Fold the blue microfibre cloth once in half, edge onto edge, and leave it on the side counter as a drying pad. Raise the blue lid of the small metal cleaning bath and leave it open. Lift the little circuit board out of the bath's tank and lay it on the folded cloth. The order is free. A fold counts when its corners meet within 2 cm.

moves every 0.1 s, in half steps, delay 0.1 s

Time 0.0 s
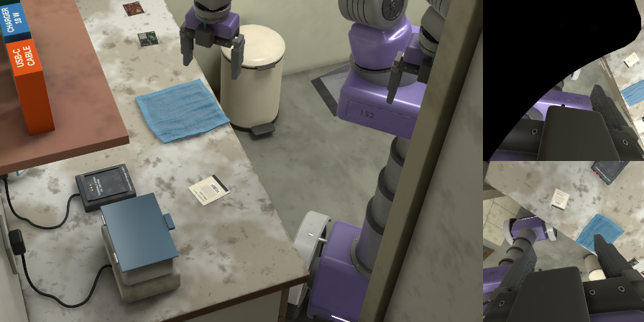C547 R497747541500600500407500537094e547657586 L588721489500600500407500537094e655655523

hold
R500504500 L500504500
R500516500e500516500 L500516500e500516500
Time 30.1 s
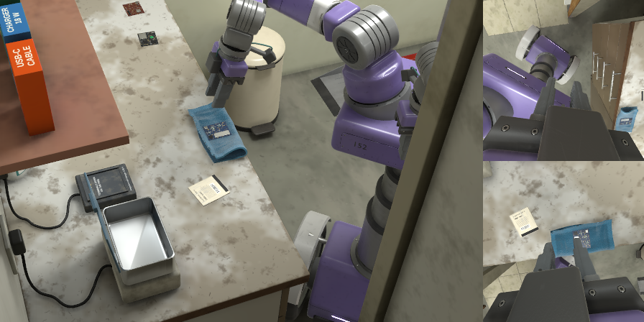C547 R497792566472596489463500593032e526764641 L599776512500600500400500494027e663680523

hold
hold
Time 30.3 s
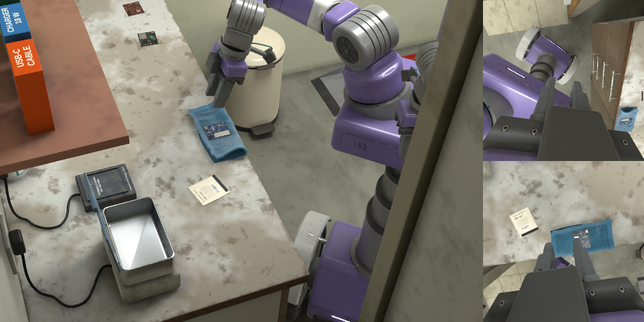C547 R497792566472596489463500593032e526764641 L599776512500600500400500494027e663680523

hold
hold
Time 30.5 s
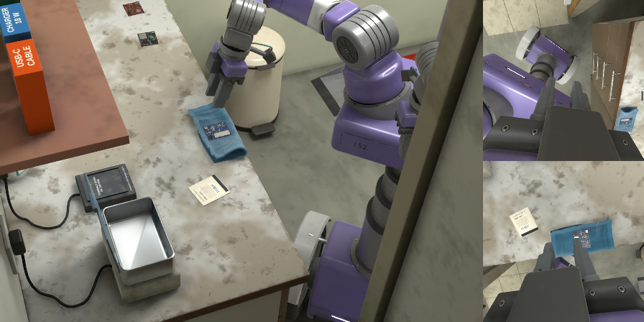C547 R497792566472596489463500593032e526764641 L599776512500600500400500494027e663680523

hold
hold
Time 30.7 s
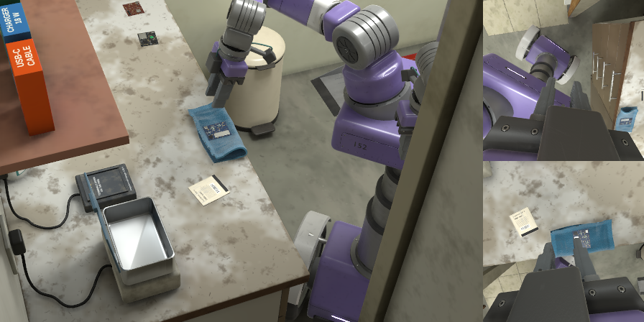C547 R497792566472596489463500593032e526764641 L599776512500600500400500494027e663680523

done
